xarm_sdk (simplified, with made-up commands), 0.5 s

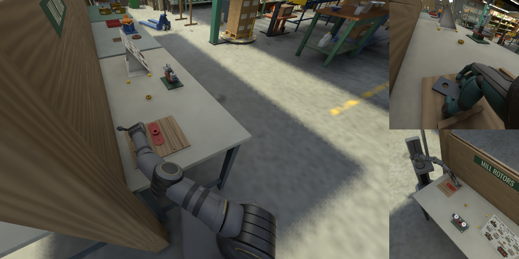R 609 436 7, 17 50 -85, 94 -33 0, 29, tips 13 11 90, 13 68 91, 5 37 62. Base. Head -6 49. Camera 16 152 669, 66 -7 -75, -10 -100 0
arm.set_servo_cartesian([609.1, 435.6, 7.4, -179.8, -31.9, 70.8])
arm.set_gripper_position(303)
arm.move_thumb(12.9, 11.0, 90.5)
arm.move_index(12.9, 68.1, 91.1)
arm.move_middle(5.4, 36.6, 62.2)
base.move(0.0, 0.0, 0.0)
head.move(-5.6, 48.7)

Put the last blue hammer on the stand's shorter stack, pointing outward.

arm.set_servo_cartesian([610.4, 434.1, 6.5, -180.0, -31.8, 70.8])
arm.set_gripper_position(257)
arm.move_thumb(13.0, 11.0, 90.3)
arm.move_index(13.8, 58.9, 91.0)
arm.move_middle(5.4, 36.6, 62.3)
base.move(0.1, 0.0, 0.0)
head.move(-5.8, 48.6)
